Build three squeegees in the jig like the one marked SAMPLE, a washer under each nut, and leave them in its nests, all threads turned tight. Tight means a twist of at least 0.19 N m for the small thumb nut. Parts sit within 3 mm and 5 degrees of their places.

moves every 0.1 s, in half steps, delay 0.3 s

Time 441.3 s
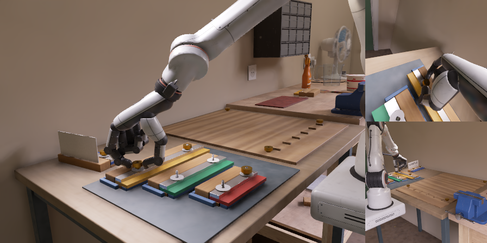C513 R469572425500600499403500522013t520542654i530589656m509563599r486559588l469558579e596457423

Rt501507499i499493499
Rt506509499i495491498
Rt507506499
Ri496495498
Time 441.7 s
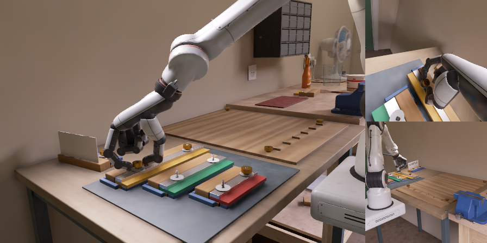C513 R469572425500600499403500522001t509550654i540581656m509563599r486559588l469558579e596457423

Rt507504498i496496497
Rt508503498i495496497
Rt509503497i494496496
Rt510504497i493496497
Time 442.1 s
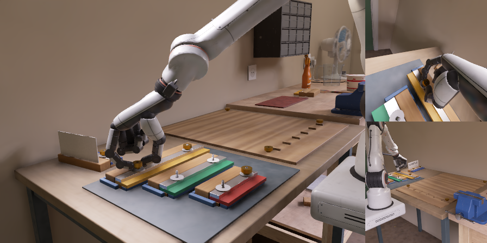C513 R469572425500600499403500523000t511551655i538580656m509563599r486559588l469558579e596457423

Rt510505497i493496497
Rt510506497i494495497
Rt509507497i496494497
R504502496t505500499i497500499
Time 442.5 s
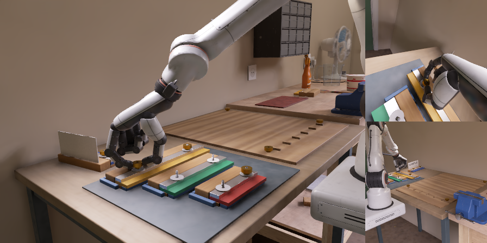C513 R469572425500600499403500523006t517547655i530584656m509563599r486559588l469558579e596457423

Rt503498499i499503499
Rt501496500i500505500
Rt499497500i502503500
Rt493499500i507501500
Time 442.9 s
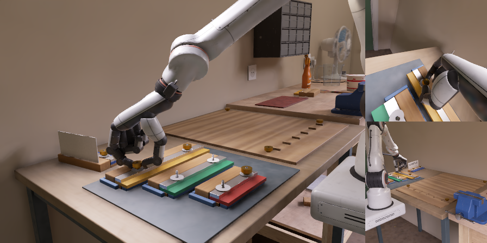C513 R469572425500600499403500523010t524544654i525586656m509564599r486559588l469558579e596457423

Rt487503500i512497500
Rt486507500i514494500
Rt490507500i508493500
Rt498508499i501493499
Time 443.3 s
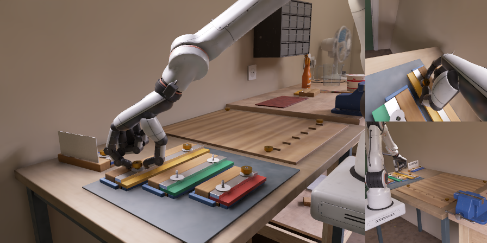C513 R469572425500600499403500522013t517542654i533589656m509563599r486559588l469558579e596457423

Rt504508498i496492498
Rt507509498i495492497
Rt507505499
Rt507504499i495494497
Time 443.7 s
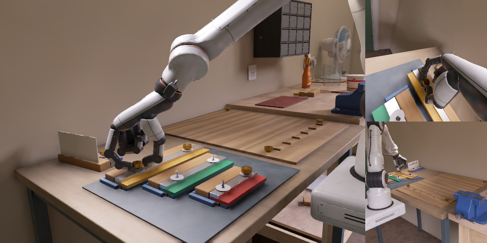C513 R469572425500600499403500523000t509552654i540581656m509563599r486559588l469558579e596457423

Rt508503498i495495497
Rt509503498i494495497
Rt510503497i493496496
Rt511504497i493495496
